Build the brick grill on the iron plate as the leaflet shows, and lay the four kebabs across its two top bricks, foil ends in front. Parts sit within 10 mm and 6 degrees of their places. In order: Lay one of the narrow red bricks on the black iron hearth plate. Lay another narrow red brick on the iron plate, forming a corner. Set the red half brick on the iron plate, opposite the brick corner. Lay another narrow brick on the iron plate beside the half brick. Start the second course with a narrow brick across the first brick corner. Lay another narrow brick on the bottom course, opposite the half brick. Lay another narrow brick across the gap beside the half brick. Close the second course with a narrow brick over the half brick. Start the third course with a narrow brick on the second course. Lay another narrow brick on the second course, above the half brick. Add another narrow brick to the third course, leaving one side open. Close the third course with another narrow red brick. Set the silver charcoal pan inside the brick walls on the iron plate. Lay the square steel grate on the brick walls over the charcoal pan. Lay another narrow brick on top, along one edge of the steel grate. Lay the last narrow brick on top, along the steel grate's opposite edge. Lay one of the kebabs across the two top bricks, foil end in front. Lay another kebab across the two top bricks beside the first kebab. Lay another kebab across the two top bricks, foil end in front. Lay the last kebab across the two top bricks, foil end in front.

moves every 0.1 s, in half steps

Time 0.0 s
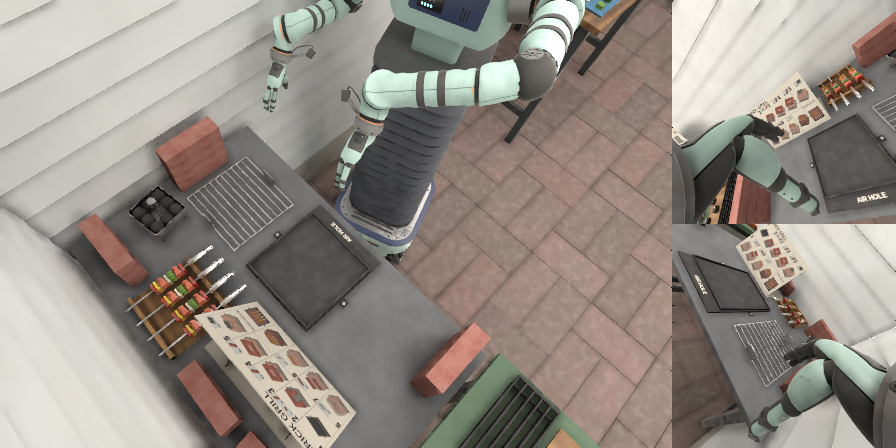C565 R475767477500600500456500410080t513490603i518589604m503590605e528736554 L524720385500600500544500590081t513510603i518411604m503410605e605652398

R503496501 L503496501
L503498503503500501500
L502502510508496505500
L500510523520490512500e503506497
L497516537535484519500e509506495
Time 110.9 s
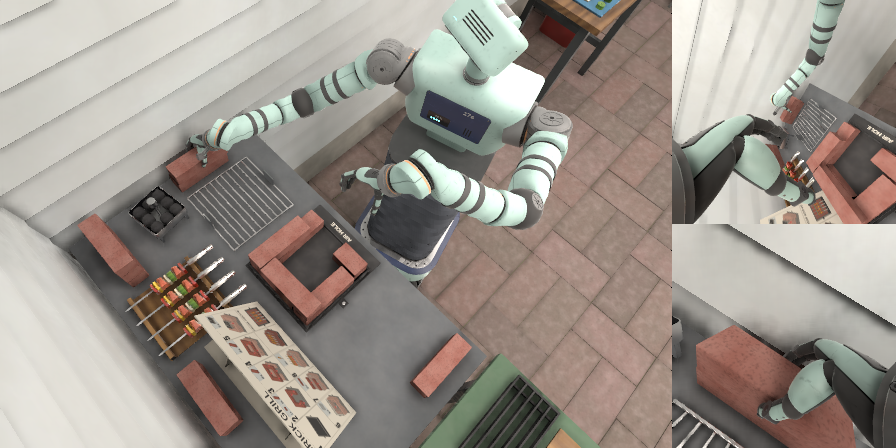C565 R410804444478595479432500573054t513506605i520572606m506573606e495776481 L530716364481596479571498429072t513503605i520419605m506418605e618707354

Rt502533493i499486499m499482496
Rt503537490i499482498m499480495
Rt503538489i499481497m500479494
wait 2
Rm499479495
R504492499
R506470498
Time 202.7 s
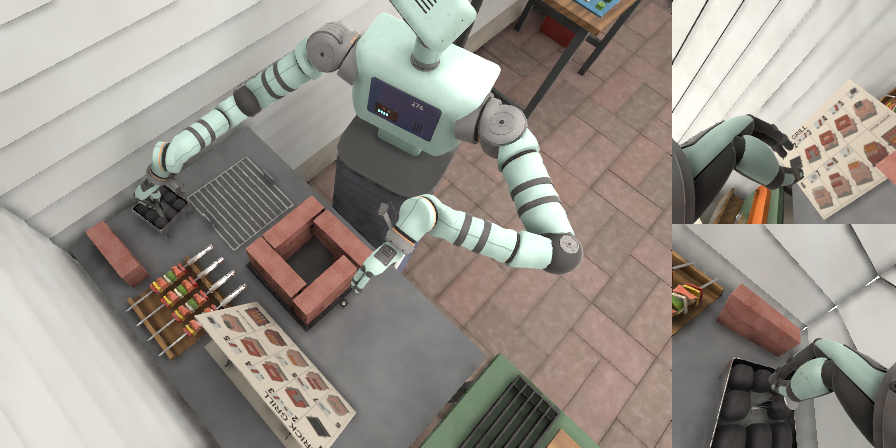C565 R388792395500600500408500461000t512538603i520540605m505542605e455754463 L532732320472591468559542569024t513479605i520443605m505443606e631703329

Rt502511495i498493497m499493496
Rt501505498i497497499m500496498
R506496498t500492502i500506502m501505501
R505496496t499478503i501519503m501519502
R503496497t499472502i501525501m500524502
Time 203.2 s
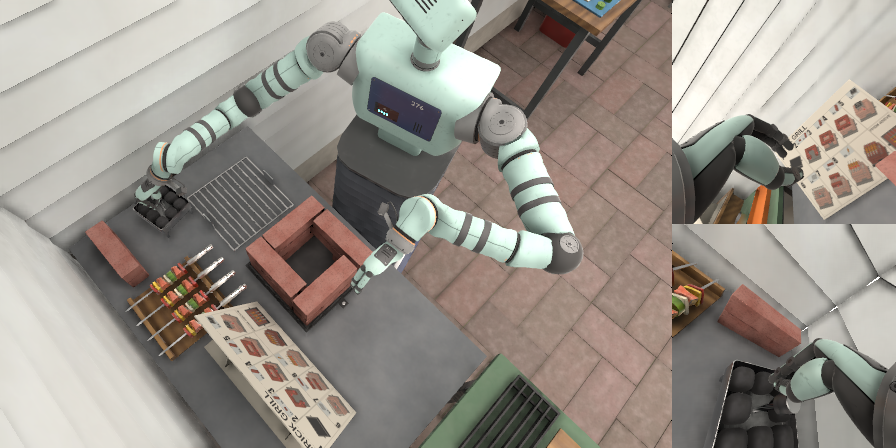C565 R388792395500600500408500461000t512537602i521543606m505545605e455754462 L532732320472591468559542569024t513479605i520443605m505443606e631703329

R506496500t500475502m500519501
R513496506i500515499m500512500
R515496516i499507498
R506494521501498502500
R499494524m501500499
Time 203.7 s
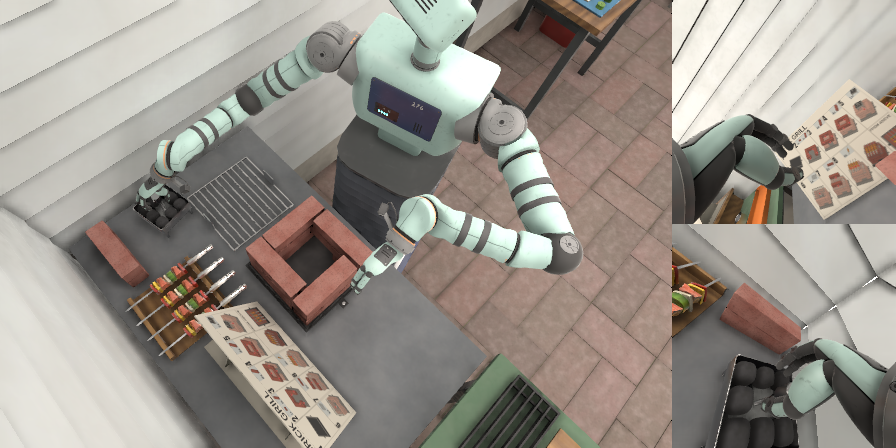C565 R390792397499600500408500460041t512512604i521566606m505567606e456755466 L532732320472591468559542569024t513479605i520443605m505443606e631703329

R494496524500498500500
R494496517
R497496510500498500500
hold
hold
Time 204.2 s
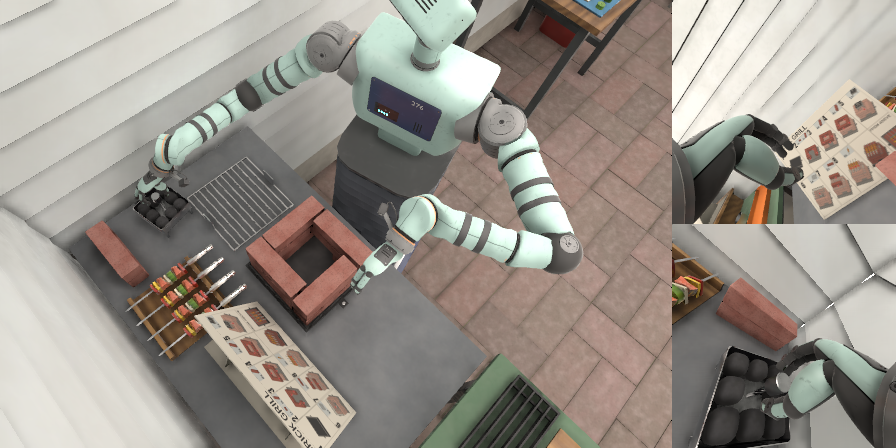C565 R388792401499600500409500459041t512512604i520566605m506566605e456755468 L532732320472591468559542569024t513479605i520443605m505443606e631703329

hold
hold
hold
R504496499
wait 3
R504498505t501505500i500495500m500496500
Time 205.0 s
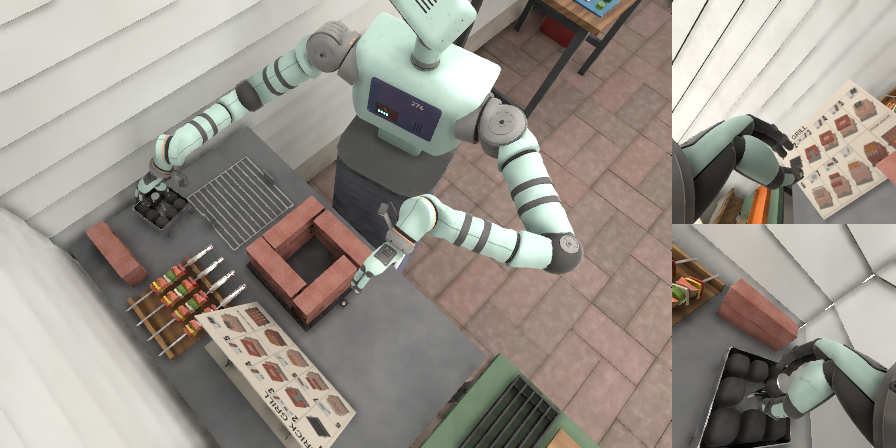C565 R389792400499600500409500459041t512512604i520566605m506566605e456755468 L532732320472591468559542569024t513479605i520443605m505443606e631703329

R502498506499498498500m500495500
R501498504t500505500i500495500
Rt500504500i500495500m500495500
Rt500504500i500495500m500495500
Rt500504500i500495500
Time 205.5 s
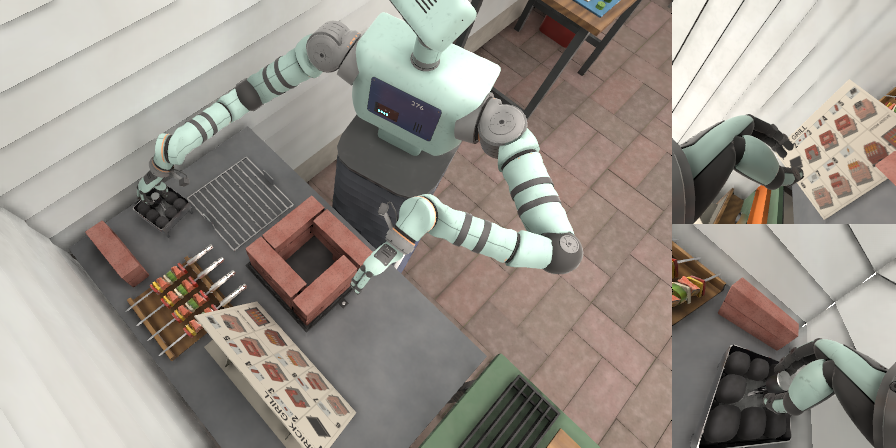C565 R389792401500600500409500458027t513519604i520558605m506558605e456755469 L532732320472591468559542569024t513479605i520443605m505443606e631703329

Rt500504500i500494500m500495500
Rt500504500i500494500m499500500
Rt500504500i499499500m500501500
Rt500504500
Rt500504500
Rt500504500
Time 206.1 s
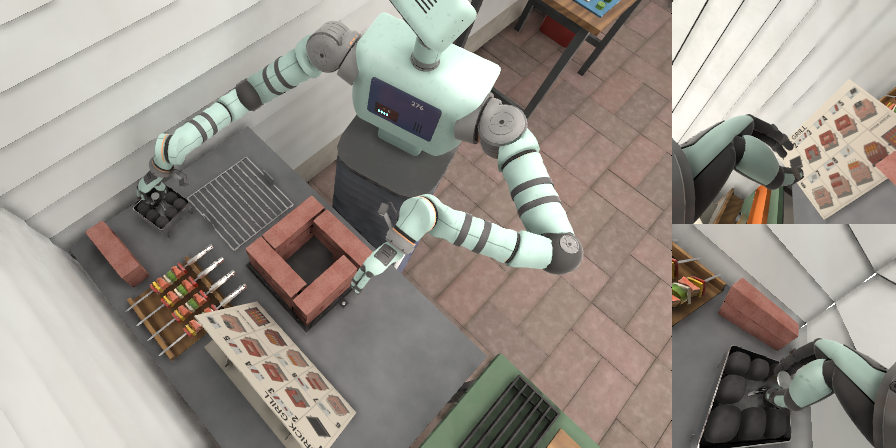C565 R389792401500600500409500458020t513525605i520557606m506559605e456755469 L532732320472591468559542569024t513479605i520443605m505443606e631703329

Rt500501500i500498500
Rt501511497i499492498m499494498
Rt502522491i498486495m499488495
Rt504531485i498482493m499484493
Ri498482493
Rt503531484m500485494
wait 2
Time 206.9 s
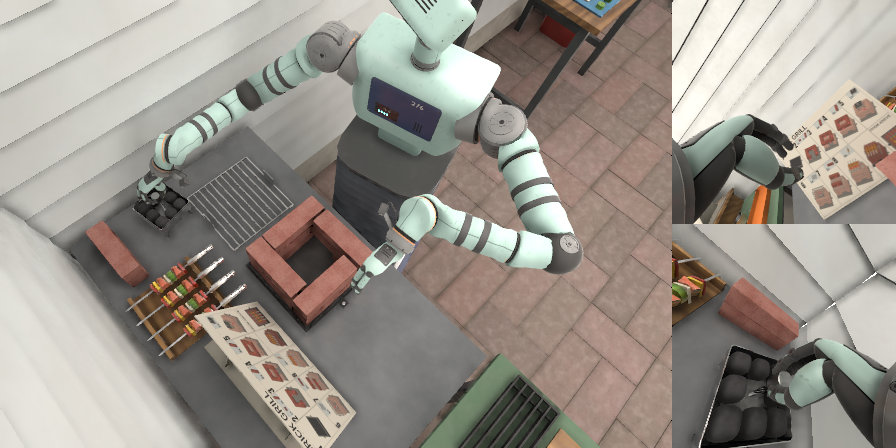C565 R389792401500600500409500458014t513528604i522553605m506557605e456755469 L532732320472591468559542569024t513479605i520443605m505443606e631703329

R503494501t502523490i496488496m499488496
R503492501t501508498i498496499m499495499
Rt500499500i500501500m500500499
R501490502t501499500i501501500m501501500
R501492504t501499500i501502500m501502500
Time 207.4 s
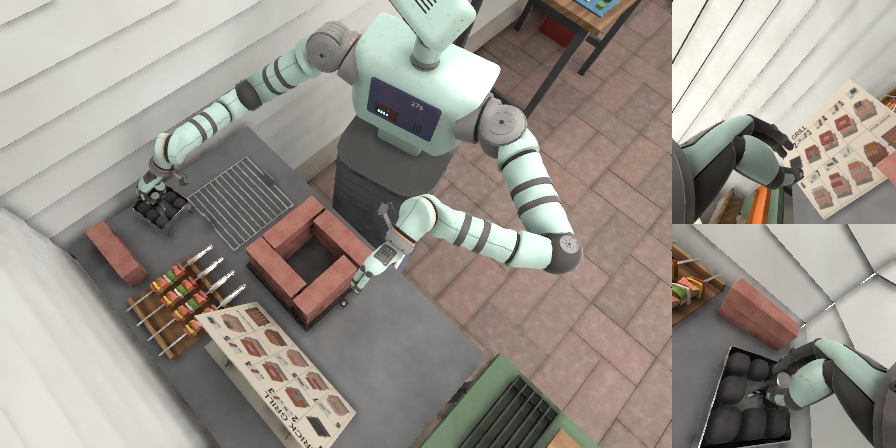C565 R389792401500600500409500458019t513525604i522555605m506559605e456755469 L532732320472591468559542569024t513479605i520443605m505443606e631703329

R500494504t500506499i498497500m500498500
R500498504t501519493i496490497m499491497
Rt502531486i496484494m499485494
Rt504535482i496481492m499484493
Rt504534482
hold
Rm500484493
